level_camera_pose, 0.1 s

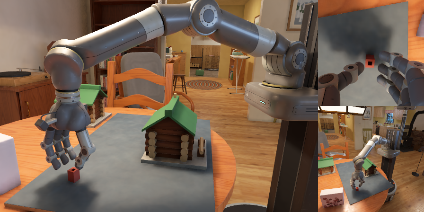R -244 325 587, -5 100 2, -91 -5 40, 29, tips 0 -27 175, 30 25 178, 0 26 178, -30 26 178. Base. Camera 404, 0 27 96, 100 -2 0
R439581397495600502409495540029t500500500i500500500m500500500r500500500 B500500500

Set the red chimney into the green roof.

R439582397495600502409495540029t500501500m500499500r500499500
